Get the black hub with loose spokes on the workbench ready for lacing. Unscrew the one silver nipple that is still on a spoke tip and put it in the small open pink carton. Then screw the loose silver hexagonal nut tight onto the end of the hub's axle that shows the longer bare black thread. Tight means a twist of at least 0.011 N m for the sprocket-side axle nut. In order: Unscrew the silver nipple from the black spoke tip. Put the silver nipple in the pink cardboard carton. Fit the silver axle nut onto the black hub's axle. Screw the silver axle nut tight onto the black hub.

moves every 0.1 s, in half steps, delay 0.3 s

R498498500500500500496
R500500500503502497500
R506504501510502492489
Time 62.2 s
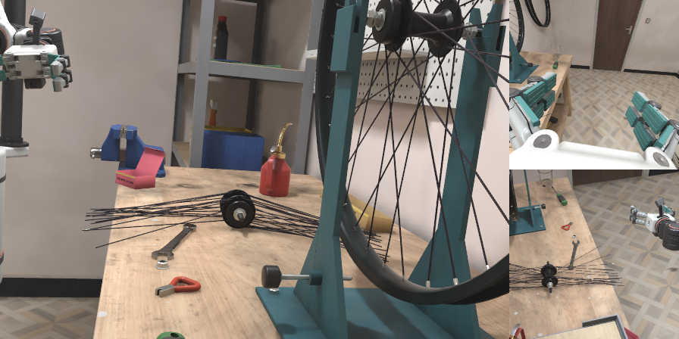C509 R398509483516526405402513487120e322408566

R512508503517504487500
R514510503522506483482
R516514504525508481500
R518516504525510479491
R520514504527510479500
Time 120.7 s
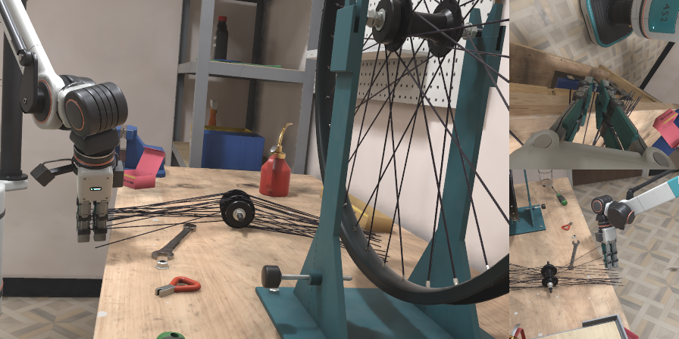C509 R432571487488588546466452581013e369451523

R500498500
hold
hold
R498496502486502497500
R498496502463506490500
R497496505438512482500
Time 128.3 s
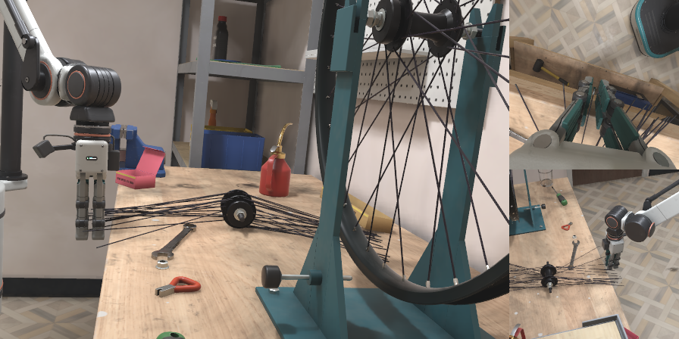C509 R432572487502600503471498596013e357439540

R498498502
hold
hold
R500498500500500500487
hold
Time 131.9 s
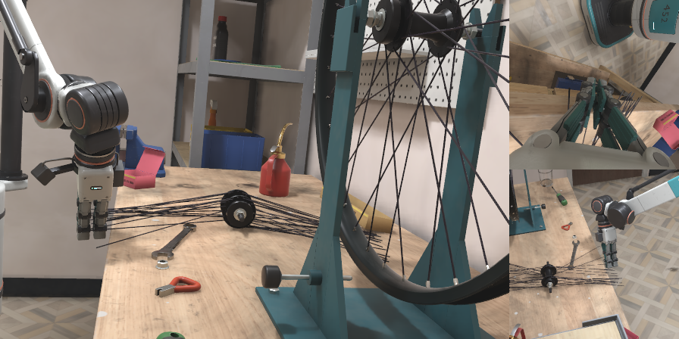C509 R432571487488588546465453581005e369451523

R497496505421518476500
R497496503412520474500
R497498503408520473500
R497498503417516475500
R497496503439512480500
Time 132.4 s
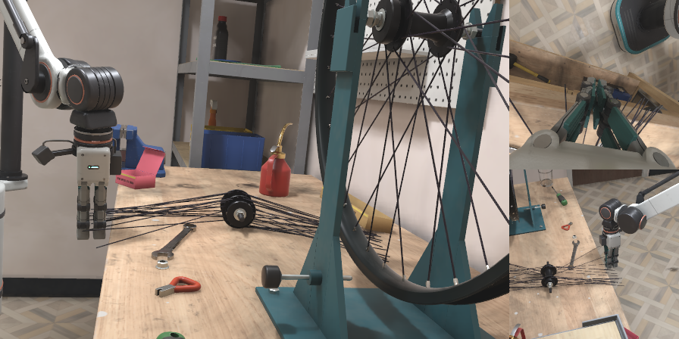C509 R432571487501600507471493595005e358440539

R500496502462508487510
R500496500483504494507
hold
hold
R496498501
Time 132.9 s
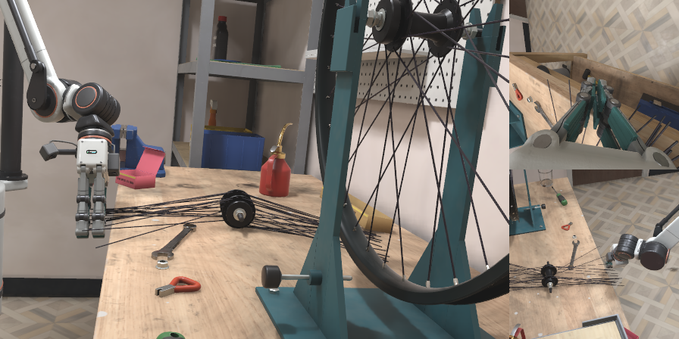C509 R432571488515583446488555582005e355436552

hold
R498498500515496505500
R498498498544490514500
R499498496567486519500
R499498496581482522500
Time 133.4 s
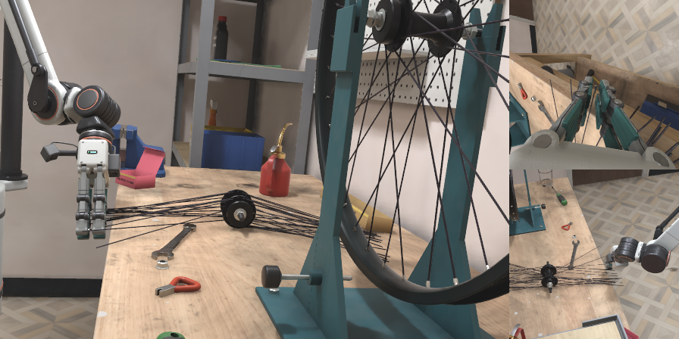C509 R432571488516580443490559580013e355436552

R501496496589480524500
R501496494589480524500
R499496494577482522500
R498498498556488517500
R498498502535492510487
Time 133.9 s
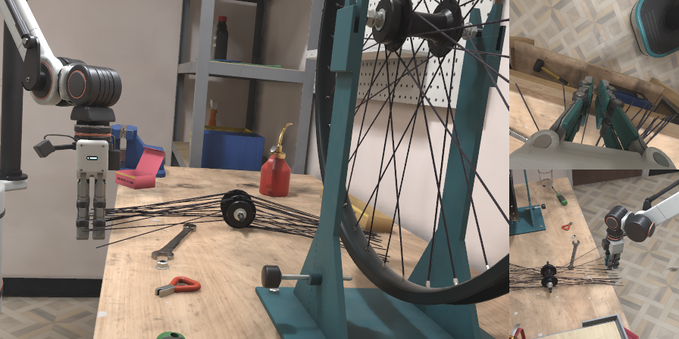C509 R432572487502600503472498596013e357439540

hold
hold
hold
hold
hold
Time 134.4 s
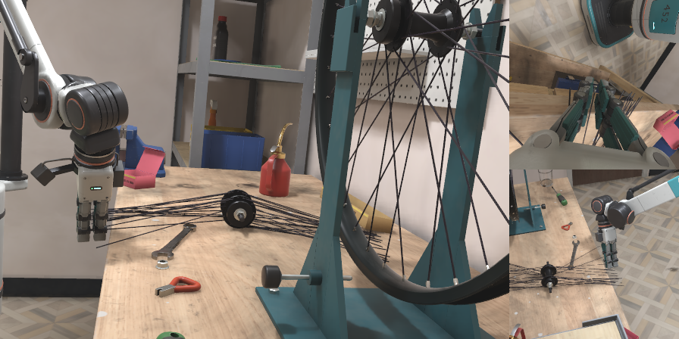C509 R432571487488588546465453581005e369451523

R498498500488504497500
R498496502465508490500
R497496505440512482500
R497496505421518476500
R497496505410520473500
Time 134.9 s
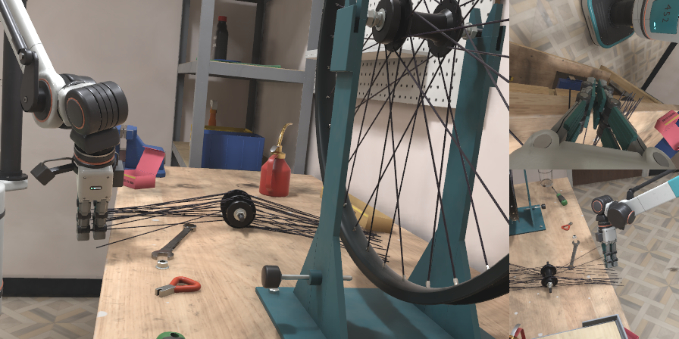C509 R432572486488589545466454582005e368450525

R495498505408520473500
R497498503419516476500
R500496502439512480500
R500496500462508487510
R498496502483502494507
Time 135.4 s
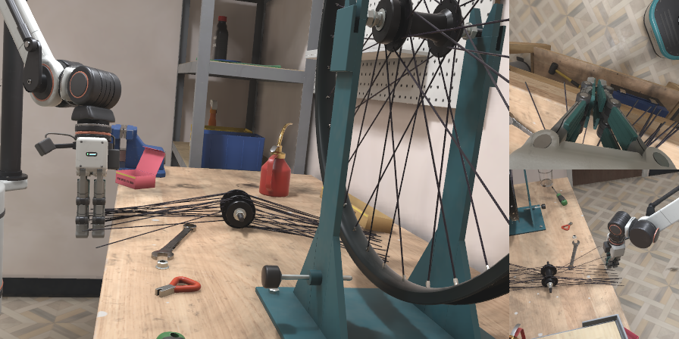C509 R432572487510596472480529593005e352436548

R498498502496500499500
R496498499
R498498500515498505500
R498498498542492514500
R499498496567486519500
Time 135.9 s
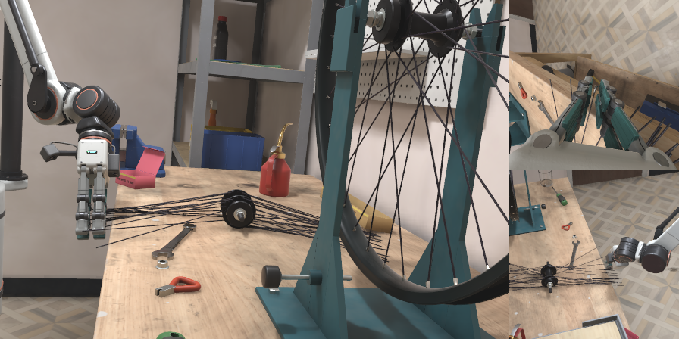C509 R432571488516580443489559580013e355436552

R499498496583482523500
R501496496589480524500
R501496496589480524500
R499496496577482522500
R498498498556488515500
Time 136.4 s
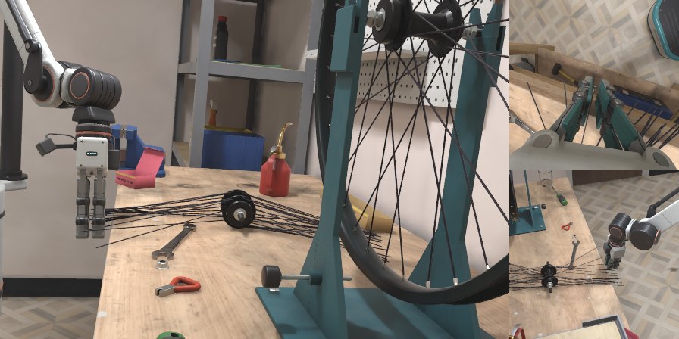C509 R432572488508597477478524595013e354437545

R498498502535492510500
hold
hold
hold
R498498500
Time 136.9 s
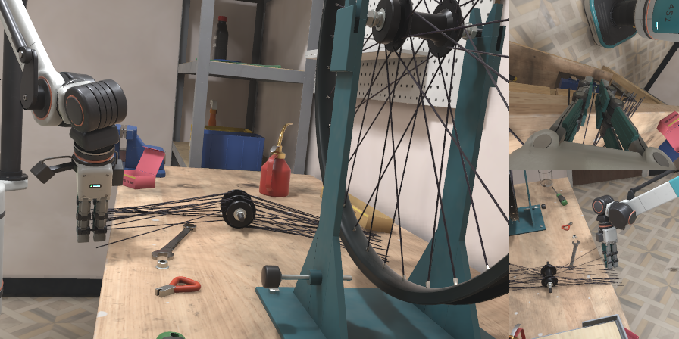C509 R432571487488589545466454582013e368450524

hold
R500498500500500500487
hold
hold
hold
R498496502496502499500
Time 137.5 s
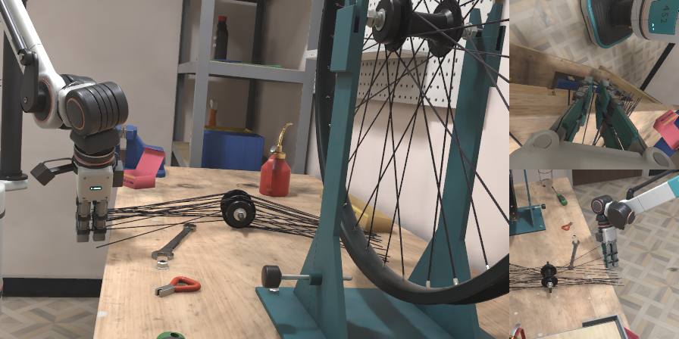C509 R432571487487588546466453581013e369451523

R498496502477506493500
R498496502454510486500
R497496503431514478500
R495496503415518475500
R495496505410520473500
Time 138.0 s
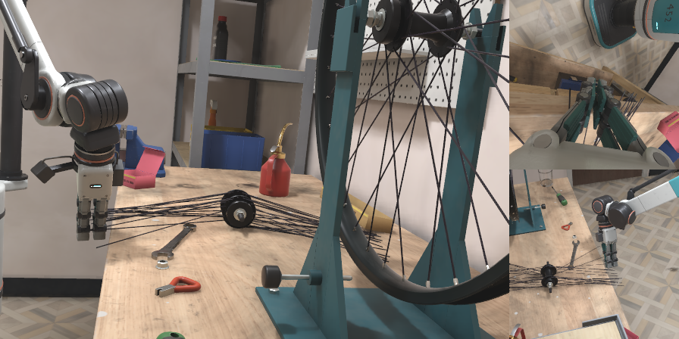C509 R432572486490591539466460585005e367448526

R497498503412520474500
R499496504427516477500
R500496502449510482510
R498496500474504490507
hold
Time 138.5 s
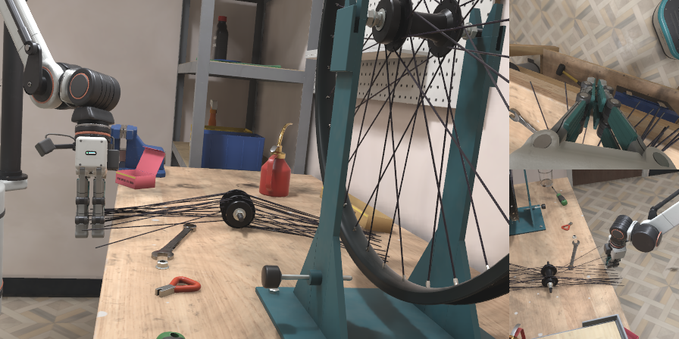C509 R432572487510596473479528594005e352436549

R496498501498500500500
R498498502504500501500
R500498500529494509500
R498498498558488517500
R499498494575484523500
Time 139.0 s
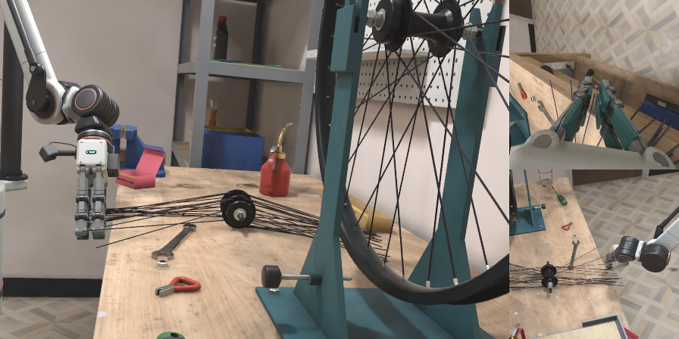C509 R432571487517581443489559580013e355436552

R501496494585480525500
R501496496591480525500
R499496496587480524500
R499496496568484517500
R498498500544490512487
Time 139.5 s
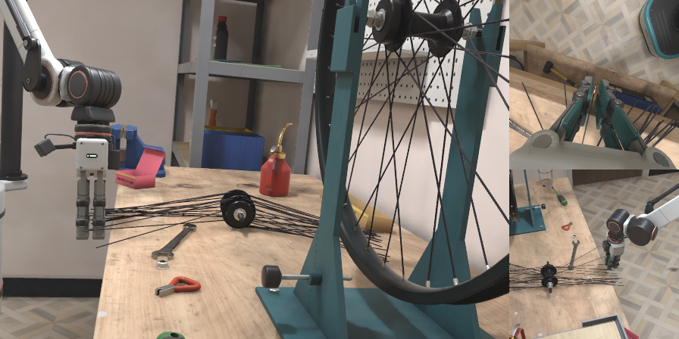C509 R432572487504600494473507596013e355438543

R498498502523496507500
R498498502
hold
R498498502496500499500
R500498500475504492500
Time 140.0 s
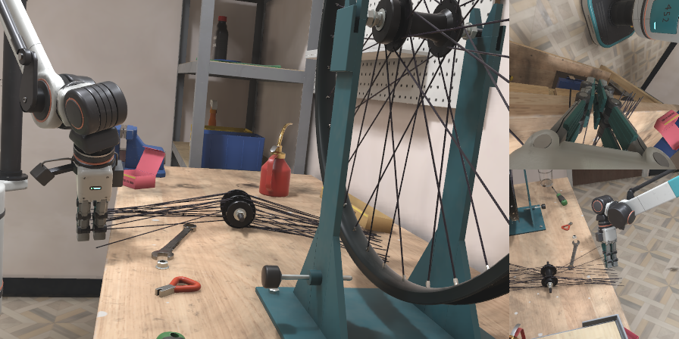C509 R432572486488588546466453581005e369451523

R498496502452510485500
R497494505429516480500
R497496505415520475500
R497496505410520473500
R497496503412518474500
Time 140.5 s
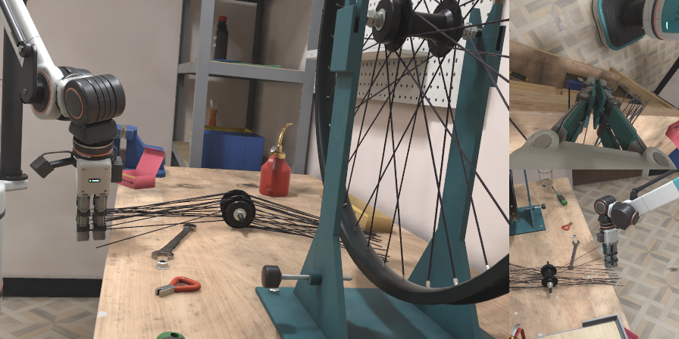C509 R432572486494595530467469589005e364445530

R499496504427514477500
R500496502449510482510
R498498500474506490507
hold
hold
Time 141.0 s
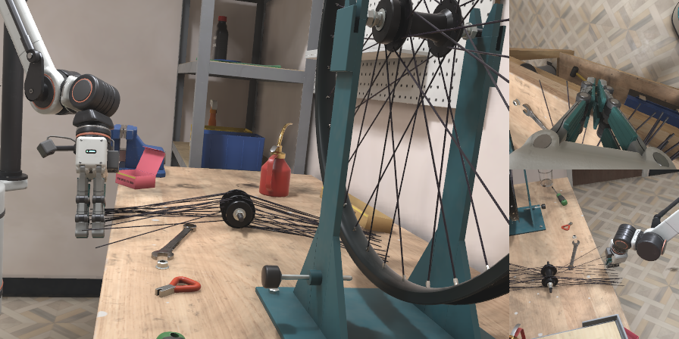C509 R432571487514588454485548587005e353436551

R498496502503498503500
R498498500528494511500
R498498498556488517500
R499498496575484521500
R501496496587480524500
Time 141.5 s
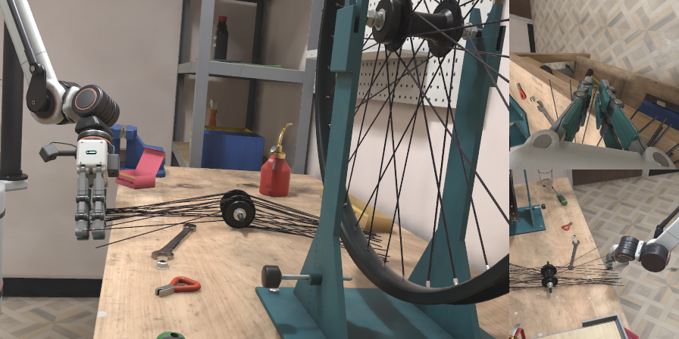C509 R432571488516582444489558581013e355436552

R501496494589480524500
R499496496585480523500
R498496498567484519500
R498498498546490513487
R498498502523496507500
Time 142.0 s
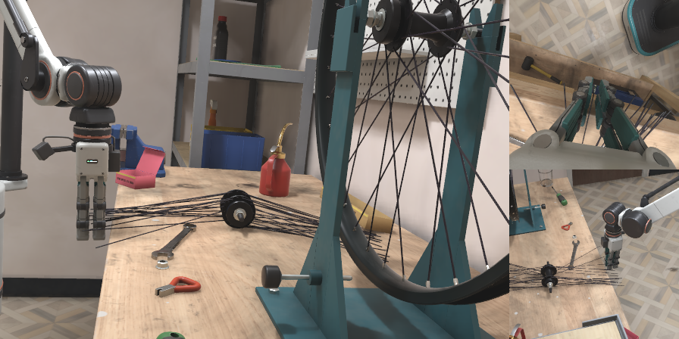C509 R432572487500599512470489595013e359441537

R498496502507498504500
hold
R500498500497502497500
R500498500475506492500
R497496503452510487500
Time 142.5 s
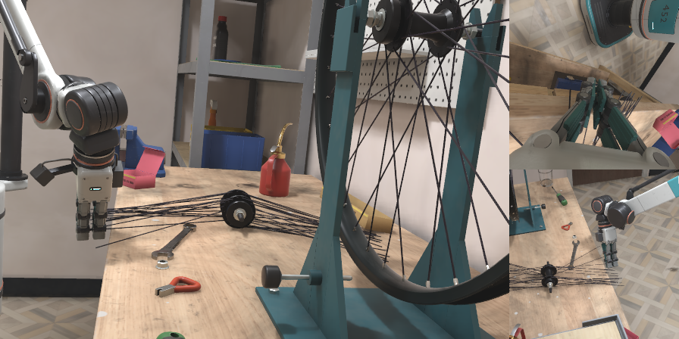C509 R432571486487588546466452581005e369451523

R496496507429516480500
R497496505415518475500
R495496503410520473500
R497498503412520474500
R497496503427514477500
